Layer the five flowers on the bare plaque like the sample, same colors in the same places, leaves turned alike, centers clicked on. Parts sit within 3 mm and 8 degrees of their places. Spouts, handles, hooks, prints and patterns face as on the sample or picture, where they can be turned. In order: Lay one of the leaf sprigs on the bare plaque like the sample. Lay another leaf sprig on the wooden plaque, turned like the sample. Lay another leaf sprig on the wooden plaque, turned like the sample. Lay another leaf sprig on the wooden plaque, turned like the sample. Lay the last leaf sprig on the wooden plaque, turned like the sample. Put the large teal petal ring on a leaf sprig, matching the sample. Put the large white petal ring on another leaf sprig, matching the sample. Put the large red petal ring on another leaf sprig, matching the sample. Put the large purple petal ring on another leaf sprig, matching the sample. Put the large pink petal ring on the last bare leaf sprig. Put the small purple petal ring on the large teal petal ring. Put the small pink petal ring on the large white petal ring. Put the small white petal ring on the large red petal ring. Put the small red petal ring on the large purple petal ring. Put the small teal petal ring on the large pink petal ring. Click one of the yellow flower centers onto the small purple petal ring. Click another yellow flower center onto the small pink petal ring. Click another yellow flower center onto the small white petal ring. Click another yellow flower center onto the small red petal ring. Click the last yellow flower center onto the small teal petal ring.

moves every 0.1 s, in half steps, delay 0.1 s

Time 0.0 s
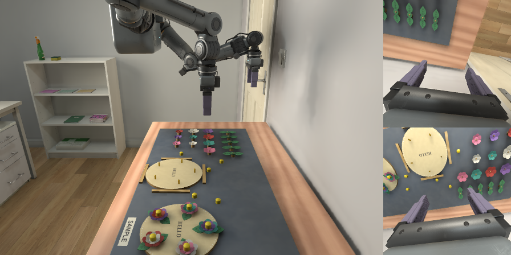C521 R512574478500600500503500600094e455477443 L574570569500600500503500600094e503546616

hold
B500498499
B500492498
B500485496
B499477494
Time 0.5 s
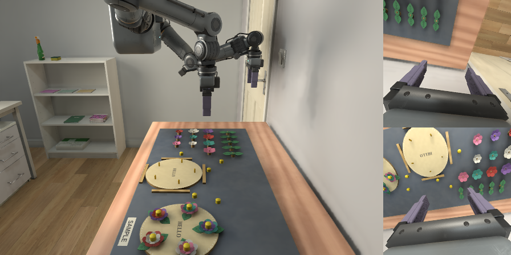C521 R512574476500600500504500600094e454477442 L573570567500600500504500600094e503546615

B499469492
B499462490
B499456488
B499450486
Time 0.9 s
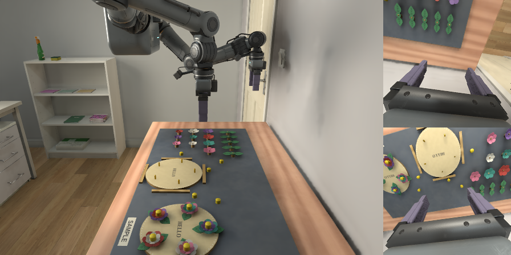C521 R508574459500600500507500600094e450477428 L572570548500600500506500600094e503546601

B499445485
B498441484
B498437483
B498434482
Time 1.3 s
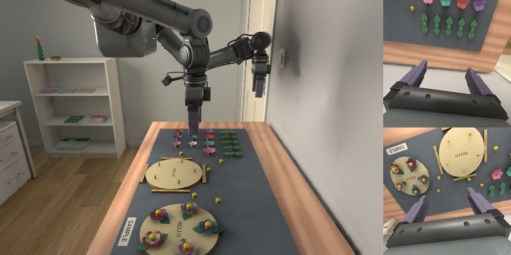C521 R500574431500600500511500599094e441477404 L568570517500600500511500599094e502546573

B498432482
B498431481
B497430481
B497430481
